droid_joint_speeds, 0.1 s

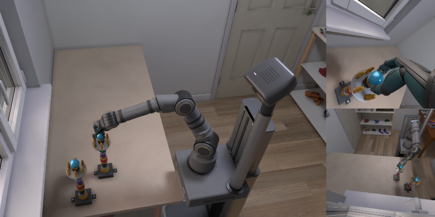R joints 32 23 30 87 -50 63 82, 539 -148 314, 0 2 -100, 39 -92 -2, 33, tips 11 16 104, 20 62 105, 5 61 105. Torso joints 573. Base. Camera 498 840 1453, -18 -69 -70, -98 20 5

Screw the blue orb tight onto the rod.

[-0.34, 0.45, -0.23, -0.74, 0.10, 0.80, 0.64, 0.77, -0.013, -0.055, 0.015, 0.006, 0.033, 0.008, 0.001, 0.034, 0.011, 0.001, 0.000, 0.000, 0.00]
